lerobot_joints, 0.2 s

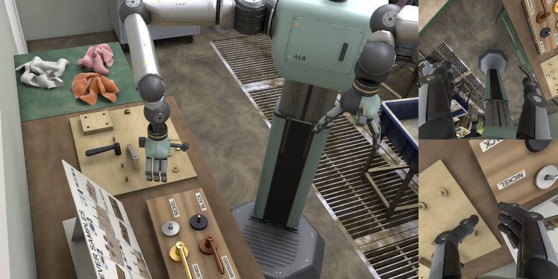R joints 82 76 -103 114 -67 -11 111, 427 -394 124, 8 4 -100, 96 25 9, 35, tips 0 -27 145, 23 25 146, 0 25 147, -23 25 146. L joints 128 33 -96 125 -84 35 -88, 394 116 428, 0 0 -100, 0 -100 0, 126, tips 0 76 145, 23 -74 147, 0 -74 147, -23 -74 147. Torso joints 880. Base. Camera 1307 -10 1160, -71 -18 -68, -31 95 6
{"right_j1.pos": 82.4, "right_j2.pos": 76.0, "right_j3.pos": -102.5, "right_j4.pos": 114.1, "right_j5.pos": -67.0, "right_j6.pos": -10.7, "right_j7.pos": 111.4, "right_grip.pos": 28, "right_thumb_x.pos": 0.0, "right_thumb_y.pos": -27.0, "right_thumb_z.pos": 144.8, "right_index_x.pos": 23.0, "right_index_y.pos": 25.5, "right_index_z.pos": 146.4, "right_middle_x.pos": 0.0, "right_middle_y.pos": 25.5, "right_middle_z.pos": 146.9, "right_ring_x.pos": -23.0, "right_ring_y.pos": 25.3, "right_ring_z.pos": 146.4, "left_j1.pos": 128.5, "left_j2.pos": 33.1, "left_j3.pos": -96.0, "left_j4.pos": 125.2, "left_j5.pos": -83.6, "left_j6.pos": 35.0, "left_j7.pos": -87.6, "left_grip.pos": 100, "left_thumb_x.pos": 0.0, "left_thumb_y.pos": 75.7, "left_thumb_z.pos": 144.9, "left_index_x.pos": 23.0, "left_index_y.pos": -74.1, "left_index_z.pos": 146.5, "left_middle_x.pos": 0.0, "left_middle_y.pos": -74.1, "left_middle_z.pos": 146.5, "left_ring_x.pos": -23.0, "left_ring_y.pos": -74.1, "left_ring_z.pos": 146.5, "t1.pos": 879.6, "forward.pos": 0.0, "left.pos": 0.0, "turn_left.pos": 0.0}

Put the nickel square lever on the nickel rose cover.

{"right_j1.pos": 78.8, "right_j2.pos": 86.2, "right_j3.pos": -101.9, "right_j4.pos": 115.9, "right_j5.pos": -60.7, "right_j6.pos": -10.3, "right_j7.pos": 122.5, "right_grip.pos": 28, "right_thumb_x.pos": 0.0, "right_thumb_y.pos": -27.7, "right_thumb_z.pos": 144.7, "right_index_x.pos": 23.0, "right_index_y.pos": 25.6, "right_index_z.pos": 146.4, "right_middle_x.pos": 0.0, "right_middle_y.pos": 25.6, "right_middle_z.pos": 146.8, "right_ring_x.pos": -23.0, "right_ring_y.pos": 25.4, "right_ring_z.pos": 146.3, "left_j1.pos": 128.5, "left_j2.pos": 33.1, "left_j3.pos": -96.1, "left_j4.pos": 125.2, "left_j5.pos": -83.6, "left_j6.pos": 34.9, "left_j7.pos": -87.6, "left_grip.pos": 100, "left_thumb_x.pos": 0.0, "left_thumb_y.pos": 75.7, "left_thumb_z.pos": 144.9, "left_index_x.pos": 23.0, "left_index_y.pos": -74.1, "left_index_z.pos": 146.5, "left_middle_x.pos": 0.0, "left_middle_y.pos": -74.1, "left_middle_z.pos": 146.5, "left_ring_x.pos": -23.0, "left_ring_y.pos": -74.1, "left_ring_z.pos": 146.5, "t1.pos": 879.6, "forward.pos": -0.1, "left.pos": 0.0, "turn_left.pos": 0.0}
